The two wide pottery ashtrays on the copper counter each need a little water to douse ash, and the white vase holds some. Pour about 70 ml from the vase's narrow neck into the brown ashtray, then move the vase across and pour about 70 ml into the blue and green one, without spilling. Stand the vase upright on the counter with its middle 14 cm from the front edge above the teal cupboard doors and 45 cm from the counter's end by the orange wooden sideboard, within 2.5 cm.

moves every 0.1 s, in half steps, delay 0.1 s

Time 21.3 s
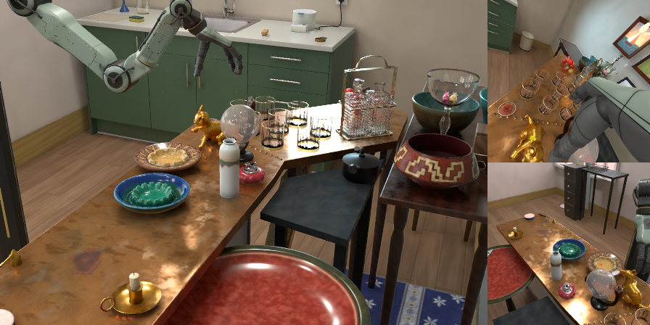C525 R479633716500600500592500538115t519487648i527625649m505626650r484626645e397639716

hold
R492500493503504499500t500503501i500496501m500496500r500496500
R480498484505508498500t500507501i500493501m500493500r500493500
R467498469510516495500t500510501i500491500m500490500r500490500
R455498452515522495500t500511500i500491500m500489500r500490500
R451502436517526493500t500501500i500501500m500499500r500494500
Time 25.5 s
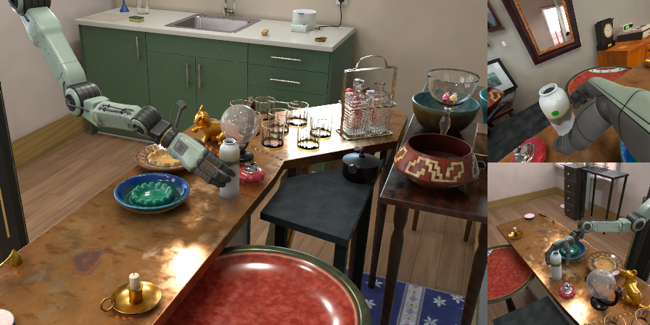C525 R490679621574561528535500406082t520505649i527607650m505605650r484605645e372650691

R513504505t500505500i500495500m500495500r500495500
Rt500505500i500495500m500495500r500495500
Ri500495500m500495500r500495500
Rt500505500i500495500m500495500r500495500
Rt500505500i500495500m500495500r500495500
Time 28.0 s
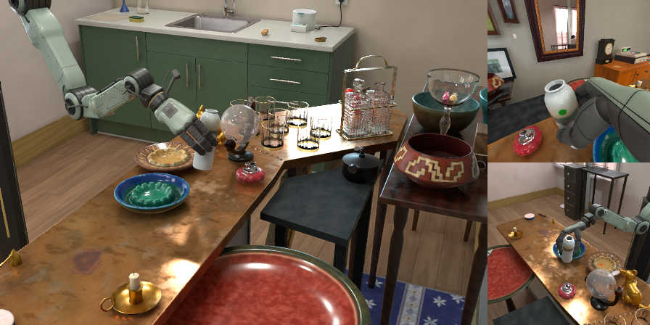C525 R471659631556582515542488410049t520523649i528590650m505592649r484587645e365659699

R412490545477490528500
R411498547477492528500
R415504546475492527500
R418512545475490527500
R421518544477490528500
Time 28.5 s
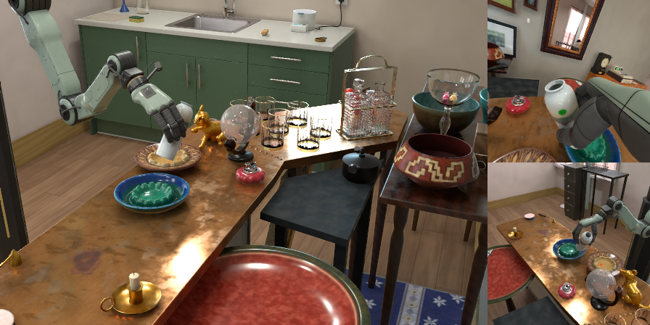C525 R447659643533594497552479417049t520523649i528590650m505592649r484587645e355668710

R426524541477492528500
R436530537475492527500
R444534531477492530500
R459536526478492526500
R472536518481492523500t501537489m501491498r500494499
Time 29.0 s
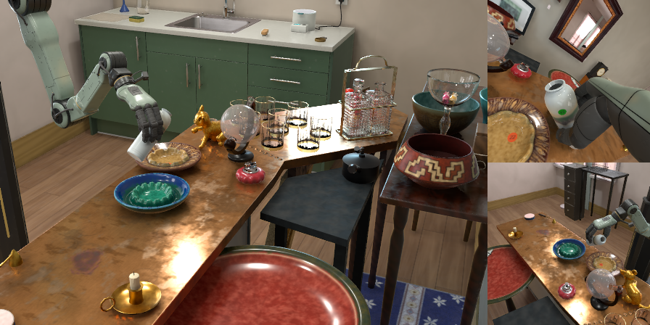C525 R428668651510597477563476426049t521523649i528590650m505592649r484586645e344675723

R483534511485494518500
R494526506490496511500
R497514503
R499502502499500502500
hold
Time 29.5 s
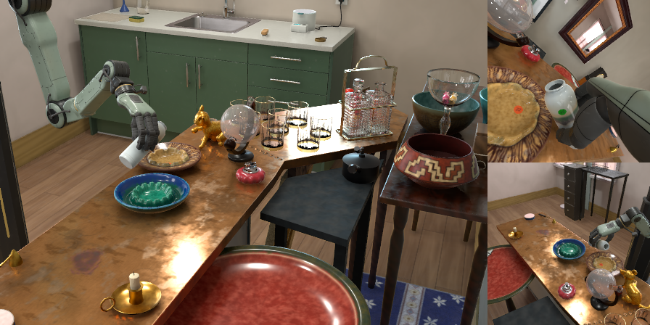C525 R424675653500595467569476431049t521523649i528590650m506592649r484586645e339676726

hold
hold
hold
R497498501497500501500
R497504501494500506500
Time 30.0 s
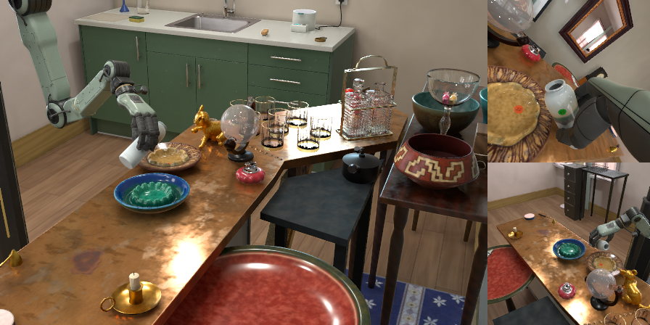C525 R424675653500595467569476431049t521523649i528590650m506592649r484586645e339676727

R499510502488500510500t500537489
R499514502483500513500
R499518504479500516500
R499518504479500518500
R501512504479500516500
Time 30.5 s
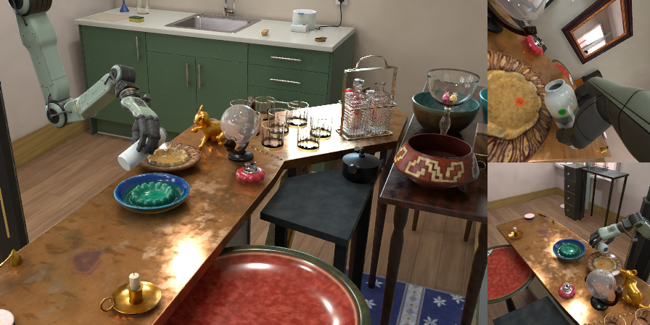C525 R423680653489588454572475435049t521523649i528590650m506592649r484586645e338677730

R501506504483500513500
R501502503486500510500
R501500503494500506500
hold
hold
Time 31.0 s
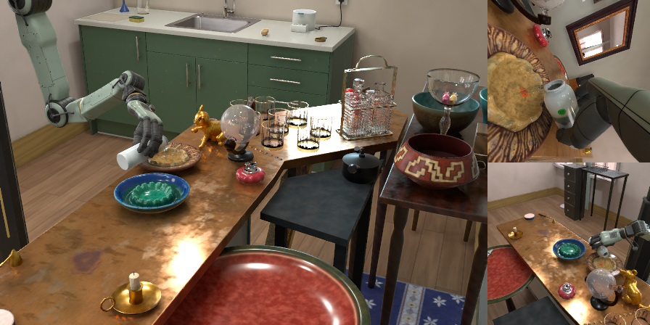C525 R423681653480580444574474438049t521523649i528590650m506592649r484586645e337677731

Rt499537489
hold
hold
hold
hold
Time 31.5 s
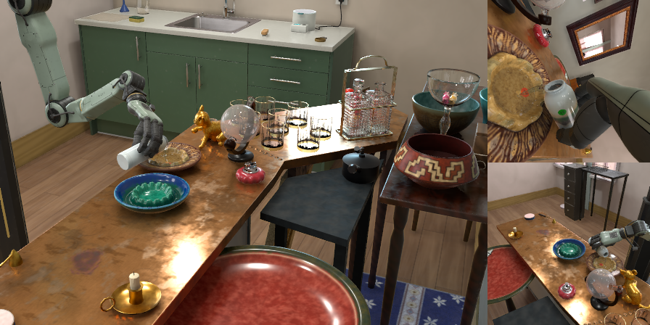C525 R423681653481581444574475438049t520523649i528590650m506592649r484586645e337677731

hold
hold
hold
hold
hold
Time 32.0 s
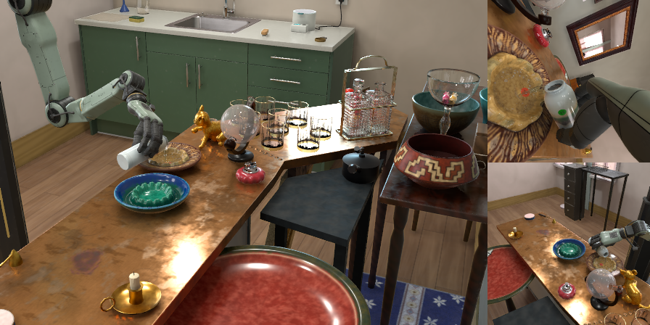C525 R423681653481581444574475438049t520523649i528590650m506592649r484586645e337677731

hold
hold
hold
hold
hold
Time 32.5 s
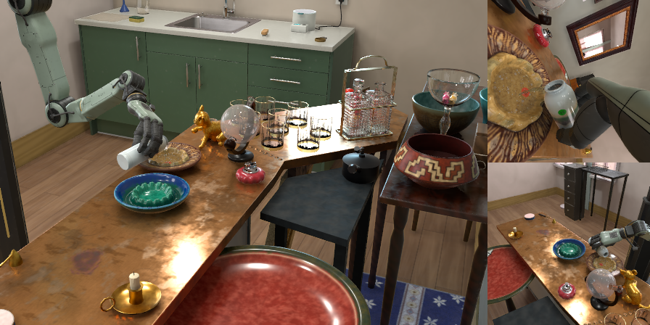C525 R423681653481581444574475438049t520523649i528590650m506592649r484586645e337677731

hold
hold
hold
hold
hold
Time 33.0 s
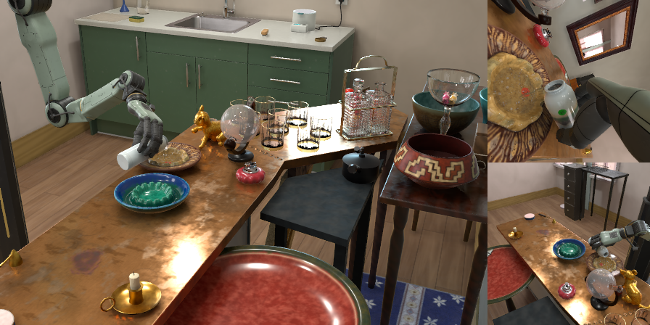C525 R423681653481581444574475438049t520523649i528590650m506592649r484586645e337677731

hold
hold
hold
hold
R500498500497500501500
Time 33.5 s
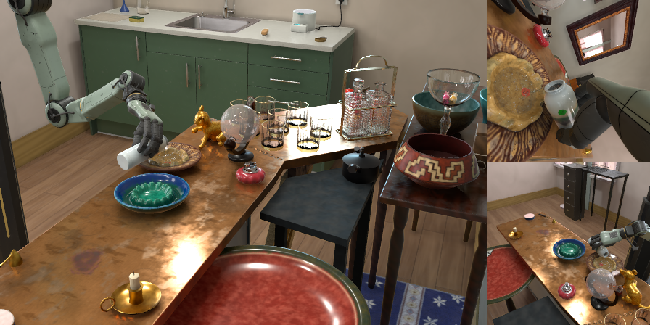C525 R423681653481581444574475438049t520523649i528590650m506592649r484586645e337677731

hold
R499498502497500503500
R499498502497500503500
R499498502497500503500t498537489i499476495r501493499
R499498502497500503500
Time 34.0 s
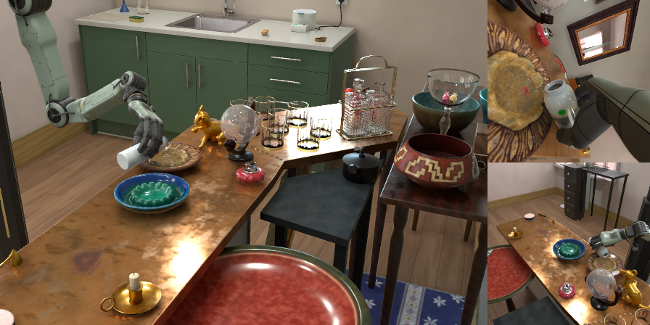C525 R423681653479579442574475438049t520523649i528590650m506592649r484586646e337677732

R499498502496500501500
R499498502497500501500
hold
hold
R500496500504500495500
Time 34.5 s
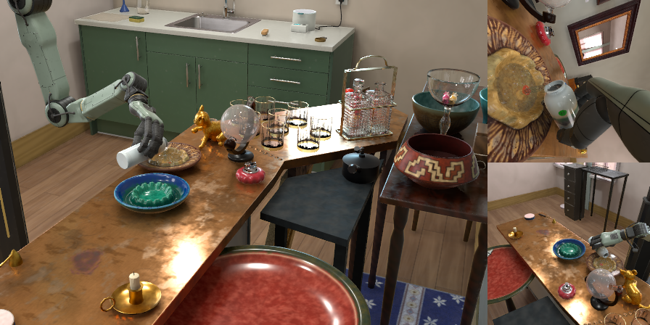C525 R423681653478577440575475439049t519523649i528589650m506592649r484587646e337677732

R499492497512500490500
R497488497519500483500
R496484499524500481500
R498482499523500483500
R500480500518500485500t501537489
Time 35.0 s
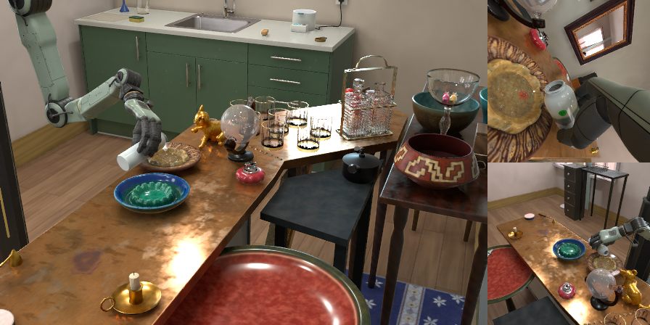C525 R423680653488588454572475435049t519523649i528589650m506592649r484587646e338677729

R499486502510500491500
hold
hold
hold
hold
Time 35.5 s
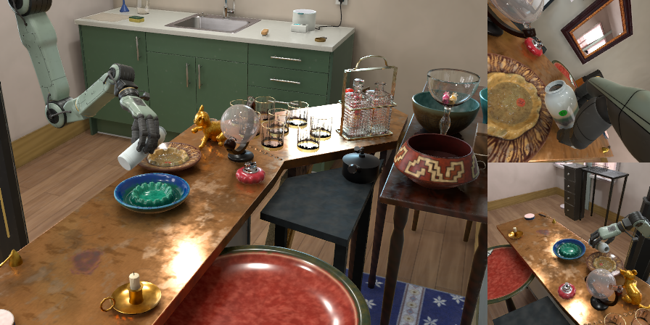C525 R424678653493591459570475433049t519523649i528589650m506592649r484587646e338677729

R499492497506500496500
R498482493512500490500
R495458477521502484500
R492438457524504479500
R490440428519504481500
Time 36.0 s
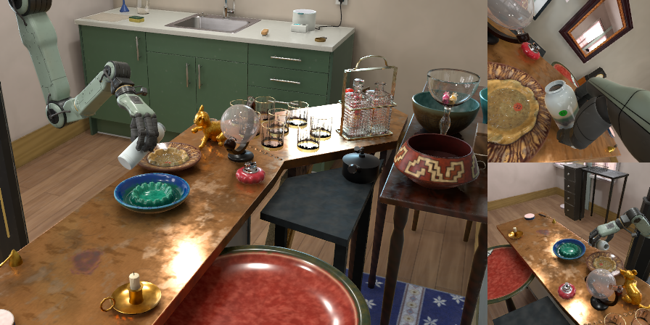C525 R423672650502596470567477430049t519523649i528589650m506592649r484587646e343675722

R489456407512506490500
R490472399506508496500
R490486397501508498500
R490498397498508499500t502537489r501493498
R490506399495508502500
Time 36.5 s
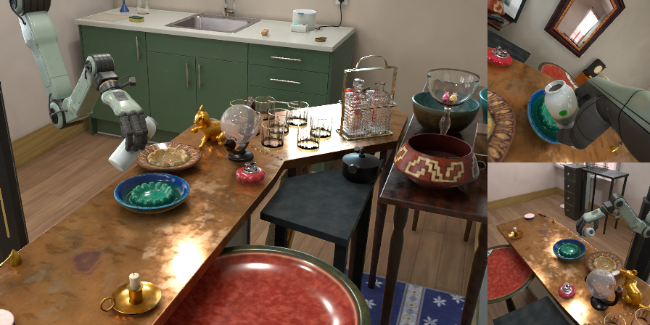C525 R421664624508597479561479424049t519523649i528589650m506592649r484587646e350668704

R491514401488508509500
R494524404485508514500
R497534414478506520500
R498542429475506523500
R500540458478504520500
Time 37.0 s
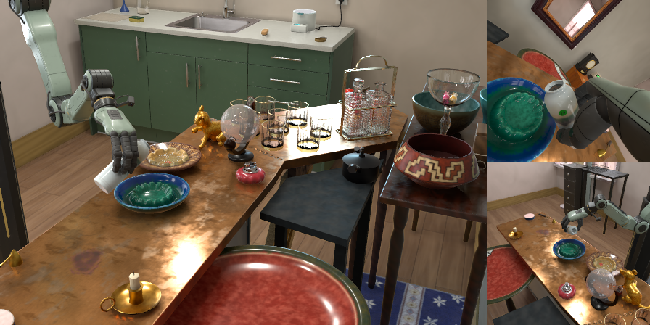C525 R418671597494594468559477422049t520523649i528589650m506592649r485587646e353663696

R502532482485500514500
R501518496491500507500
R501504503495500502500
hold
hold
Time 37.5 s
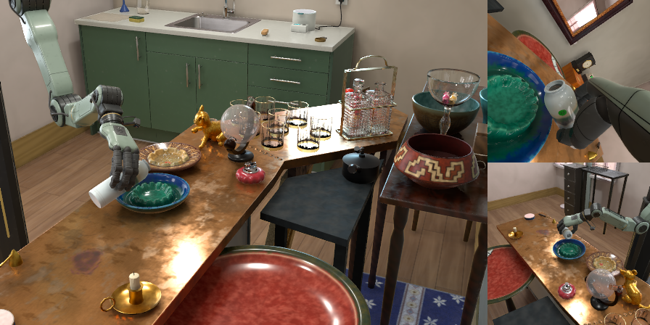C525 R418677592486590459560475424049t520523649i528589650m506592649r485586646e353664697

hold
R499498502
hold
hold
R501502504495500507500
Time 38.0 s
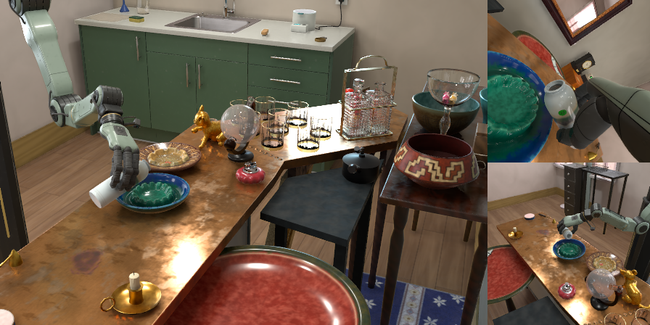C525 R418678592486590459560475424049t520523649i528589650m506592649r485586646e353664698

R502508507489500513500
R503508510486500516500
R503506510483500517500
R501506509483500519500t502537489
R502506507483500517500
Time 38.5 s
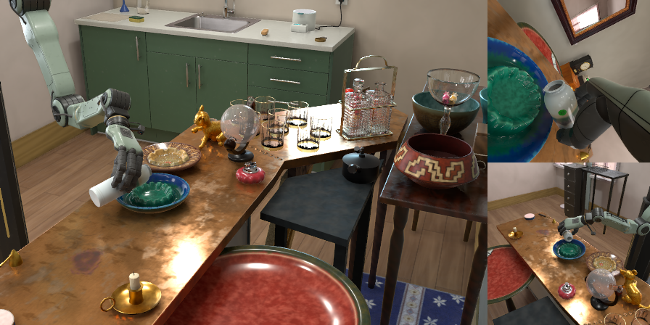C525 R418680593474582449563474427049t520523649i528589650m506592649r485586646e354666702

R502502505486500514500
R503502503490500511500
R501500503
R501498503499500502500
hold
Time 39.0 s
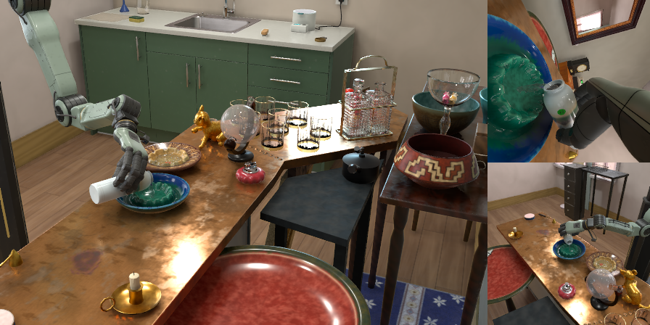C525 R418681594466574442566474429049t521523649i528589650m506592649r485586645e355666704

hold
hold
hold
hold
hold
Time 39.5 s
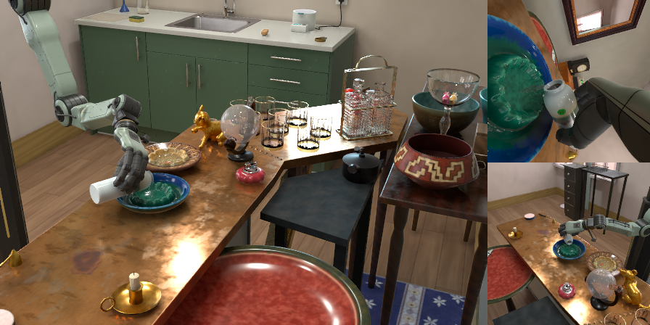C525 R419681594466574442566474429049t521523649i528589650m506592649r485586645e355666704

hold
hold
hold
hold
hold
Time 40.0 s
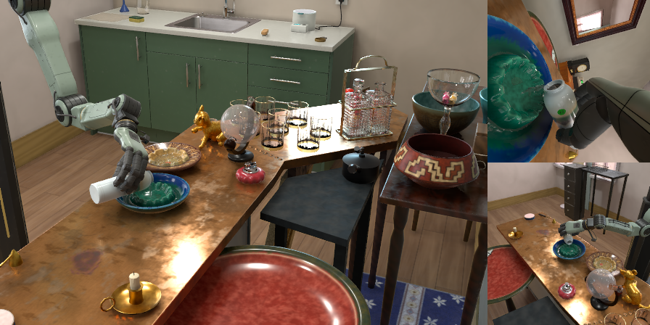C525 R419681594466574442566474429049t521523649i528589650m506592649r485586645e355666704

hold
hold
hold
hold
hold
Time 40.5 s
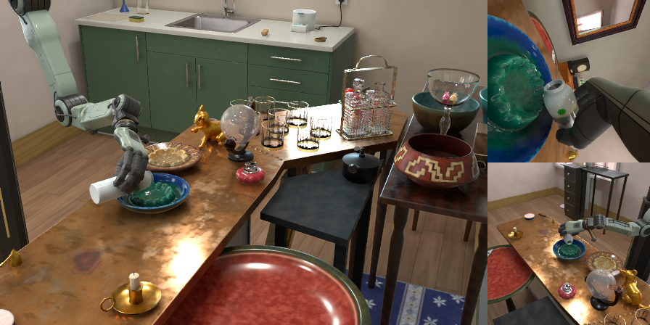C525 R419681594466574442566474429049t521523649i528589650m506592649r485586645e355666704

hold
hold
hold
hold
hold
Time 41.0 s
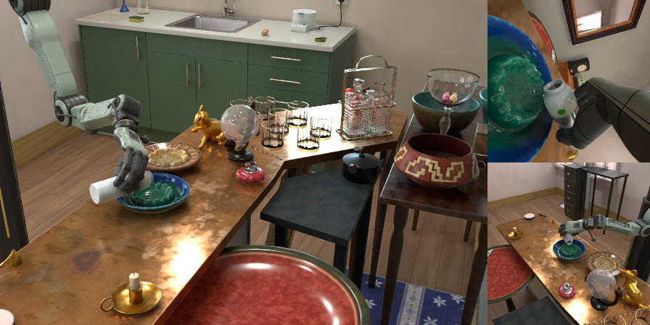C525 R419681594466574442566474429049t521523649i528589650m506592649r485586645e355666704

hold
hold
hold
Rt500537489i499476494
hold
